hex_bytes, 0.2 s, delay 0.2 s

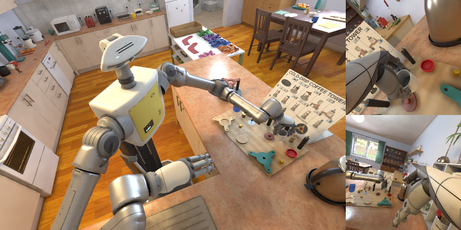R -1 511 257, 44 77 46, 85 -52 5, 104, tips 9 -10 133, 25 112 135, 7 113 135, -11 113 131. L 535 822 575, 1 100 0, -100 1 6, 49, tips 13 -18 134, 26 -83 135, 7 -84 135, -11 -45 61. Base. Camera 927, -9 71 70, 99 13 0

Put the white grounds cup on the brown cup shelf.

8048038038008008000008008008008008008008008008008008008005E28C37187FD804782AAF800800800800800800800800800800800800800800800
